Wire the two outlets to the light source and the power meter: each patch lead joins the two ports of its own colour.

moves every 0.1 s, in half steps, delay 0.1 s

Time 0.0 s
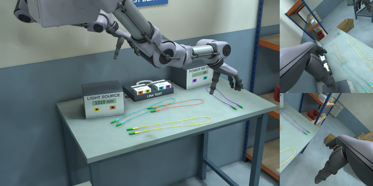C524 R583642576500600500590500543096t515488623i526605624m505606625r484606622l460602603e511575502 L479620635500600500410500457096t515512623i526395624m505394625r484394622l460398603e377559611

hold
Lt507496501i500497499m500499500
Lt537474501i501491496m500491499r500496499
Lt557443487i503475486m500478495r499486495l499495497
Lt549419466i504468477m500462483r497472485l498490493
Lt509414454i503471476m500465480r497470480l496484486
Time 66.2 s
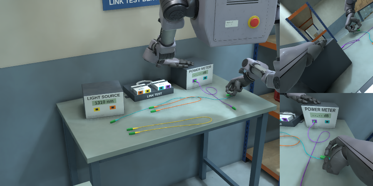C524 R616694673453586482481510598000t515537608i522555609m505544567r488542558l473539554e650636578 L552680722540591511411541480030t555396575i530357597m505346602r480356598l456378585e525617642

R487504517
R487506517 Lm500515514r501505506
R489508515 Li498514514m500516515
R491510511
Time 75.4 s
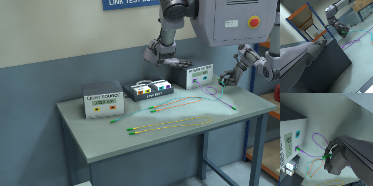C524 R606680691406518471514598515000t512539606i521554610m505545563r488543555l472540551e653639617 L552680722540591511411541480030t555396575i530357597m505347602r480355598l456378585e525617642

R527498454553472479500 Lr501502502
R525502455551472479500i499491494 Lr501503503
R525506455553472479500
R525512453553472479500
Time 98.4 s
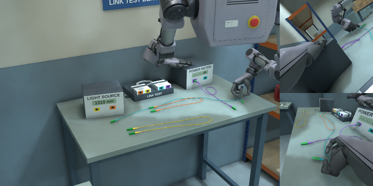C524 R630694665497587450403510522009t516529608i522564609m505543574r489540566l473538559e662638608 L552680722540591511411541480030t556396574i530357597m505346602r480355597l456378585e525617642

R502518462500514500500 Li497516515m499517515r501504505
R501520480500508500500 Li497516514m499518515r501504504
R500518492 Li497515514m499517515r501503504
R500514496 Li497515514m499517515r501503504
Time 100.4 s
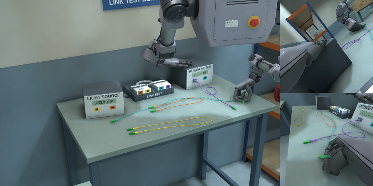C524 R631699659493587451405510530000t516535608i522555610m505543570r489540563l473538556e665637600 L552680722540591511411541480029t556396574i530357597m505347602r480356597l456378585e525617642

Rt500503499m500500497r500501497l500501498 Li497515514m499518515r501505505
R500504496 Li497516514m499518516r501504505
R498506496 Li497516514m499518516r501504504
R498508496 Li497515514m499518516r501504505
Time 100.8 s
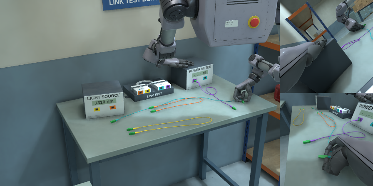C524 R631699659493587451405510530000t516536608i522555610m505543567r488541559l473538554e664637600 L552680722540591511411541480029t556396574i530357597m505347602r480356598l456378585e525617642

R500510496 Li497515514m499518516r501503504
R500510494 Li497515514m499518516r501503504
R500510494 Li497515514m499518516r501504504
Li497515514m499518516r501503503
Li497515514m499518516r501503503
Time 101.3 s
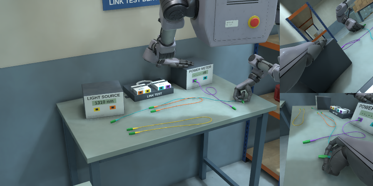C524 R630700660493587451405509530000t516535607i522554609m505543567r488541559l473538554e664637600 L552680722540591511411541480029t556396574i530357597m505347602r480355598l456378585e525617642

Rt500506499i499494497m500501500 Li497516514m499518517r501504504
R500506496t502514495i499487492 Li497516514m499518517r501504504
R500504496t503523489i498480485m500501499l500501499 Li497516514m499518517r501504504
Rt504526485i498476481m500500498r500501499l500501498 Li497515514m499518516r501503504
R500504496500500500500i498476480m500500497r500501498 Li497515514m499517515r501504504
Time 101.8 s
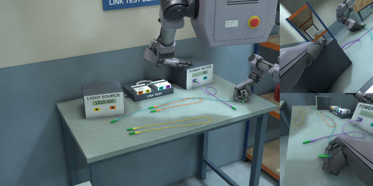C524 R630699660493587451405509530000t515537607i522554610m505544566r488541559l473539553e664637600 L552680722540591511411541480029t556396574i530357597m505346602r480356597l456378585e525617642

Rl500501498 Li497515514m499517515r501503504
Rm500501498r500501498 Li497515514m499517516r501503504
Ri498477481 Li497515514m499518516r501503504
Li497516514m499518516r501503503
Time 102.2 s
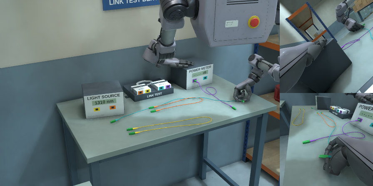C524 R630699660493587451405509530000t513537607i521553609m505545563r488543556l472540551e664637600 L552680722540591511411541480030t556396574i530357597m505346602r480355597l456378585e525617642

Li497516514m499517516r501504504
Li497516514m499518516r501504504
Li497515514m499518516r501503504
Li497515514m499518516r501503504
Li497515514m499518515r501504504
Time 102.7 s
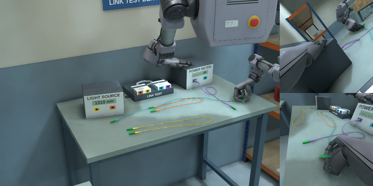C524 R630699660493587451405509530000t513537607i521553609m505545563r488543556l472540551e664637600 L552680722540591511411541480029t556396574i530357597m505347602r480355598l456378585e525617642

Li497515514m499518515r501502502
Li497515514m499518515r501502502
Li497515514m499518516r501503504
Li497516515m499519517r501504504
Li497516515m499519517r501504504
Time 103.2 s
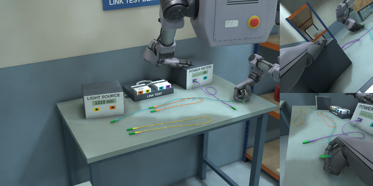C524 R630699660493587451405509530000t513537607i521553609m505545563r488543556l472540551e664637600 L552680722540591511411541480030t556396574i530357597m505347601r480355597l456378585e525617642

Li497516515m499519517r501504504
Li497516514m499518516r501504504
Li497516514m499518516r501503504
Li497516514m499518516r501503503
Li497515514m499518516r501503504
Li497515514m499518516r501503503
Li497515514m499518516r501504504
Li497516514m499518517r501504504
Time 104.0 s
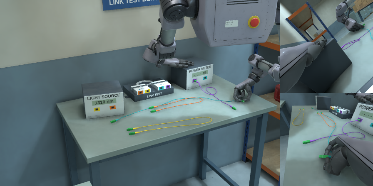C524 R630699660493587451405509530000t513537607i521553609m505545563r488543556l472540551e664637600 L552680722540591511411541480029t556396574i530357597m505347602r480355597l456378585e525617642

Li497516514m499518517r501504504
Li497516514m499518517r501503504
Li497515514m499517516r501503504
Li497515514m499516515r501503504
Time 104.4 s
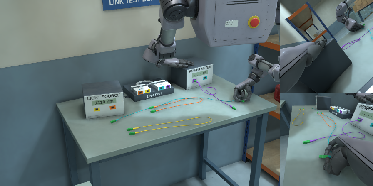C524 R630699660493587451405509530000t513537607i521553609m505545563r488543556l472540551e664637600 L552680722540591511411541480029t556396574i530357597m505346602r480355598l456378585e525617642

Li497515514m499516515r501503503
Li497516514m499516515r501503503
Li497516514m499516515r501503503
Li497516514m499516515r501504504
Rt506522487i498479484m500500499r500500499l500500499 Li497516514m499516515r501504504
R500504496t505518491i499483488 Li497515515m499516514r501503504
R500502496500500500500t505516492i499485490 Li497515515m499516514r501503504
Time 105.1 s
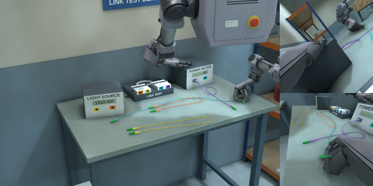C524 R630699660493587451405509530000t513537607i521553609m505545563r488543556l472540551e664637600 L552680722540591511411541480029t556396574i530357597m505346602r480355597l456378585e525617642

R500502496t504509496i499492495m500499504r500499503l500499503 Li497516515m499517515r501504504
Rt503499500i500503499m500499506r500499505l501498507 Li497517515m499518516r501504504
Rt503494501i501509500m500499508r500498507l500499505 Li497517515m499518516r501504504
Rt502493501i501509500m500500506r500499505l500499505 Li497516514m499518515r501504504
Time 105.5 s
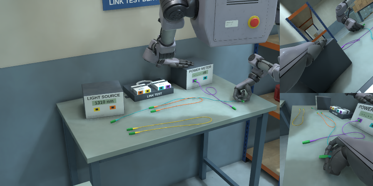C524 R630699660493587452405509530000t514537607i522555609m505544566r488542558l473539554e664637600 L552680722540591511411541480029t556396574i530357597m505347602r480355597l456378585e525617642

Rt501494501m500500506r500499505l500499504 Li497515514m499518515r501503504
Rt500498501i500502501r500499504 Li497515514m499517515r501503504
Ri500499500 Li497515514m499519516r501503504
R500500496498498502500 Li497515514m499519516r501504504
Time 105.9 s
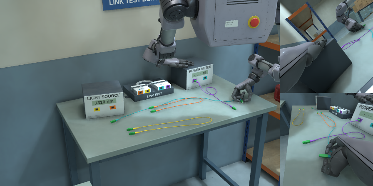C524 R630699660493587451405509530008t516530608i522563609m505544574r489540565l473537559e664637600 L552680722540591511411541480029t556396574i530357597m505347602r480355598l456378585e525617642

R502500496495492510500i500499500 Li497516514m499517516r501503503
R502500498493486516500 Li497515514m499517516r501503503
R502498500491484517500 Li497516514m499519517r501503503
R500498498493488516500 Li497516514m499518516r501503504
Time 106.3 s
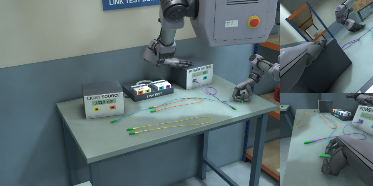C524 R630699660490585449403504525007t516530609i522562610m505544574r489540566l473537560e665637604 L552680722540591511411541480029t556396574i530357597m505347602r480355597l456378585e525617642

R502500496496494508500 Li497516514m499518516r501503504
Li497515514m499518516r501504504
R500502498500500500500 Li497515514m499518516r501503503
Li497515514m499518516r501503503
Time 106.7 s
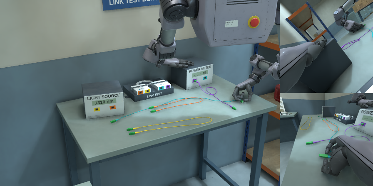C524 R630699660488583445402498519007t516530609i522562610m505544574r489540566l473537560e665637608 L552680722540591511411541480029t556396574i530357597m505347602r480355598l456378585e525617642

R500500496 Li497516514m499518516r501503503
Li497516514m499518516r501503503
Li497516514m499518516r501503504
R500502496498502502500 Li497515514m499518516r501504504
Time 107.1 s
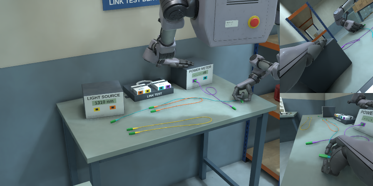C524 R630698660488583445402498519007t516530609i522562610m505544574r489540566l473537560e665637608 L552680722540591511411541480029t556396574i530357597m505347602r480355597l456378585e525617642

R498504498496508506500 Li497515514m499518516r501503504
R498506498494510508500 Li497515514m499518516r501503504
Li497515514m499518516r501503504
R498504496498502502500t499500500 Li497516514m499518516r501503503
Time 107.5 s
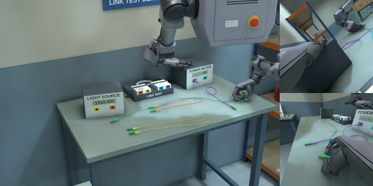C524 R630699661482581444403495523007t516530609i522562610m505544574r489540566l473537560e667636608 L552680722540591511411541480029t556396574i530357597m505347602r480355597l456378585e525617642

Ri500499500 Li497516514m499518516r501504504
Rt499504500i500495500 Li497516514m499518516r501504503
Li497515514m499518516r501503503
Rt499504500i500495500 Li497515514m499518516r501503503
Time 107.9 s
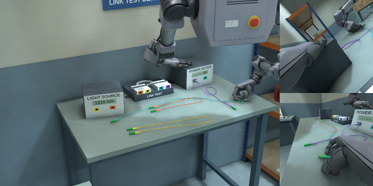C524 R630699661481580443403495524006t517531608i522560610m505544574r489540566l473537560e667636609 L552680722540591511411541480029t556396574i530357597m505347602r480356597l456378585e525617642

Rt499503500i500495500 Li497515514m499518516r501504504
Ri500495500 Li497515514m499518516r501504505
Rt499499500i500499499 Li497515514m499518516r501503504
Rt500501499i500497498m500500499r500500499l500500499 Li497515514m499518516r502504505
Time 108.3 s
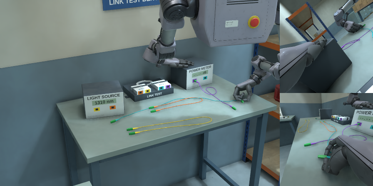C524 R630699661481580443403495524000t516535608i522555610m505544574r489540566l473537560e667636609 L552680722540591511411541480029t556396574i530357597m505347602r480356597l456378585e525617642

Rt500503498i500496497m500500497r500500497l500500497 Li497515514m499518516r501504504
Li497516514m499518516r501504504
Rt500504499i500496498m500500497r500500497l500500497 Li497516514m499518516r501504504
Rt500503500m500500497r500500497l500500498 Li497515514m499518516r501504504
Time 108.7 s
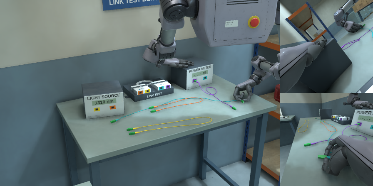C524 R630699661481580443403495524000t516535607i522554609m505544572r489540564l473538557e667636609 L552680722540591511411541480029t556396574i530357597m505347602r480356597l456378585e525617642

R500502494m500500497l500500498 Li497515514m499518516r501504504
Rm500500497r500500497l500500498 Li497515514m499518516r501504504
R500504494t500503499m500500497l500501498 Li497515514m499518516r502504505
R500504496500500500500m500500497r500501498 Li497515514m499518516r501503504
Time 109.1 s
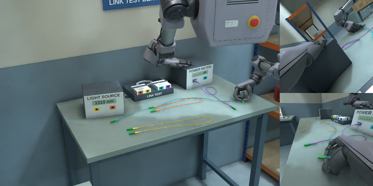C524 R630699661481580443403495524000t516535608i522554610m505544568r489540560l473538555e667636609 L552680722540591511411541480029t556396574i530357597m505347602r480356597l456378585e525617642

R500506496i500497498l500501499 Li497515514m499518516r502504505
R498508496t499502500r500501500 Li497515514m499518516r501504504
Rm500500501 Li497515514m499518516r502504504
Rl500500501 Li497515514m499518516r501504504
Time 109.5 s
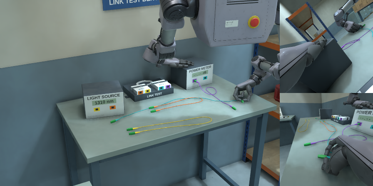C524 R630699661482580443403495524000t517535607i522554609m505544565r488541558l473539553e666636609 L552680722540591511411541480029t556396574i530357597m505347602r480355598l456378585e525617642

Ri500497499m500500502r500500501 Li497515514m499518516r501504504
Li497515514m499518516r502504505
Rt498503500i500496498r500500501l500500501 Li497515514m499518516r502504505
R500506496t499511496i499489493m500500501 Li497515514m499518516r502504505
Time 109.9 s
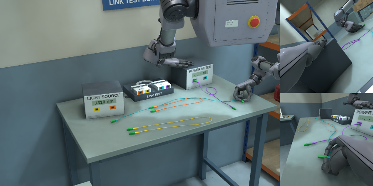C524 R630699661482580444403495524000t517535607i522555610m505544567r488541560l473539554e666636609 L552680722540591511411541480029t556396574i530357597m505347602r480355598l456378585e525617642

R500504496500500500500t501519490i499482486m500499500 Li497515514m499518516r502504504
Rt502525485i498477480m500500498r500501498l500501499 Li497516514m499518516r502504504
Rm500500497l500501498 Li497516514m499518516r502504504
R498502496t502525485i498476480r500501497 Li497516514m499518516r502504504
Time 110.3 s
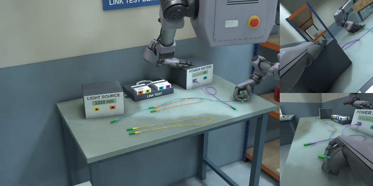C524 R630699661482581444403495524000t517536607i522554609m505544566r488542559l473539554e666636609 L552680722540591511411541480029t556396574i530357597m505347602r480356598l456378585e525617642

R498500496m500501498l500501498 Li497515514m499518516r501503504
R500496496m500501498 Li497515514m499518516r502504505
R500494496 Li497515514m499518516r502503505
R500494496t505522487i499479483r500501499l500500499 Li497515514m499518516r502504504
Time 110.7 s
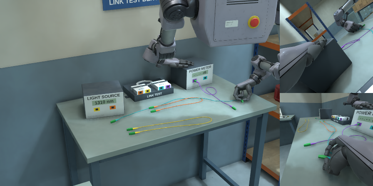C524 R630698661482581444403495524000t514536608i521554610m505545563r488543557l472540552e667636609 L552680722540591511411541480029t556396574i530357597m505347602r480355598l456378585e525617642

Rt505518490i499482486m500501498r500501498l500501498 Li497515514m499518516r501503503
Rt504513493i499486490r500501498 Li497515514m499518516r502504504
Rt504512494i499488491 Li497515514m499518516r502504504
Rt503511495i499489492 Li497516514m499518516r502504504
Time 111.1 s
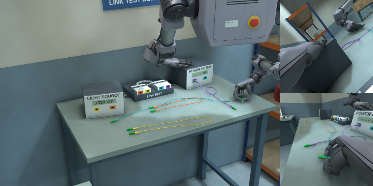C524 R630698661482581444403495524000t514536608i521554610m505546561r488544555l472541550e667636608 L552680722540591511411541480029t556396574i530357597m505347602r480355597l456378585e525617642

R498486498494504498500t503510495i499490493m500499501r500500501l500499501 Li497516514m499518516r502503504
R494468502486512493500t502509496i499491494 Li497515514m499518516r502503504
R490462507475524488500t503508496 Li497515514m499518516r502503504
R483466513465536484500t503509496r500499500 Li497515514m499518516r502504504
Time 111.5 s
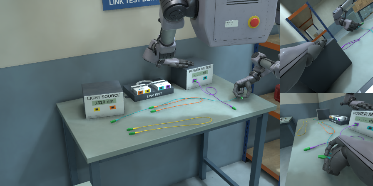C524 R629693662481577439405500531000t514535608i521554610m505545562r488544555l472540550e668636608 L552680722540591511411541480029t556396574i530357597m505347602r480355598l456378585e525617642

R479472517459540481500t503511495i499489493 Li497515514m499518517r502503504
R475478518457542481500t502512494i499488492 Li497515514m499518516r502504504
R475484518457544481500t503514494i499487491 Li497516514m499518517r502503504
R477486523457546481500t503515493i499486490 Li497516514m499518516r502504504
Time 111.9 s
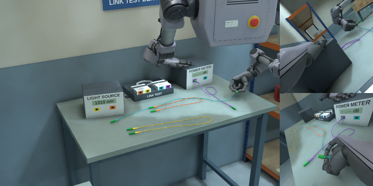C524 R623686666467558425422529556000t515535608i521554610m505545562r488543555l472540551e666636611 L552680722540591511411541480030t556396574i530357597m505346602r480355597l456378585e525617642

R476488525457544483500t504516492i499484489 Li497516514m499518516r502503503
R474492524457544483500 Li497515514m499517516r501502503
R474494526457544483500 Li497515514m499517516r502503503
R476494527457544483500 Li497515514m499517516r502503503
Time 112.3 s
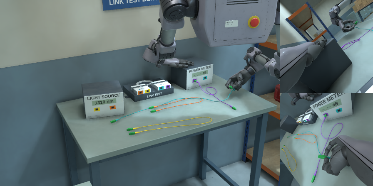C524 R617683672450540423445554564000t515535608i521554610m505545562r488543555l472540551e663637613 L552680722540591511411541480030t556396574i530357597m505346602r480355597l456378585e525617642

R478496529457546485500 Li497516514m499518516r501502502
R478498531457544485500 Li497516514m499518516r502504504
R478498533457544485500 Li497516514m499518516r502504504
R478500535457546485500t503514493i499486490 Li497516514m499517515r502504504
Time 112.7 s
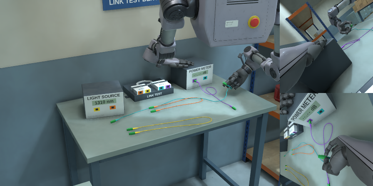C524 R611681680430523433473579555000t515535608i521554610m505545562r488543555l472540551e660637616 L552680722540591511411541480029t556396574i530357597m505347602r480355597l456378585e525617642

R478502533457546485500t504516492i499485489 Li497515514m499517515r502504504
R480504535457544485500 Li497515514m499517515r502504505
R480506539457546487500 Li497515514m499517515r502503504
R480506539457546487500 Li497515514m499517515r502504505
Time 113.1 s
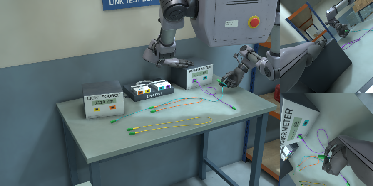C524 R606681689412513455498595531000t515536608i521554610m505545562r488543555l472540551e655638620 L552680722540591511411541480029t556396574i530357597m505346602r480355597l456378585e525617642

R480508539457544487500 Li497516514m499517515r502504504
R479510543459544489500 Li497516514m499517516r502504504
R481512543465540490500 Li497516514m499517516r502504504
R480514537470532492500 Li497515514m499517515r502504504
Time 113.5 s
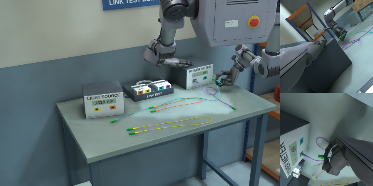C524 R601683700402511482511599499000t515536608i521554610m505545562r488543555l472540551e649637625 L552680722540591511411541480029t556396574i530357597m505346602r480356597l456378585e525617642

R482514529480522495500 Li497515514m499518515r502504505
R487512519488512497500t503510495i499490493 Li497515514m499518515r502504505
R494508508494504498500t502507497i499492495 Li497515514m499517516r502504505
Li496515514m499518516r502504505
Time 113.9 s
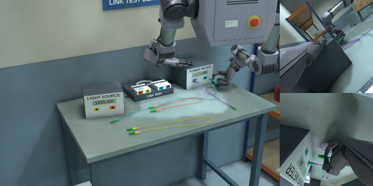C524 R597685707401512494513598484000t515535608i521554610m505545562r488543555l472540551e644636631 L552680722540591511411541480029t556396574i530357597m505347602r480355598l456378585e525617642

R500502496 Li496515515m499518516r502504505
Li496516515m499518516r502504505
Li496516514m499518516r502504504
Li496516514m499518516r502505505
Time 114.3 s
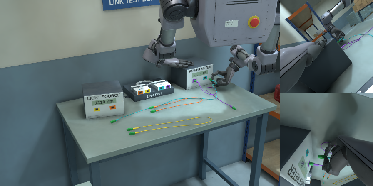C524 R597685707401513494514598484000t516535608i521554610m505545562r488543555l472540551e644636632 L552680722540591511411541480029t556396574i530357597m505347602r480355598l456378585e525617642

R498504500 Li497515514m499518516r502504504
R493510512500502500500 Li497515514m499517516r502503504
R487512523 Li497515514m499517516r502503504
R482510529500502500500 Li496516514m499518516r502504504
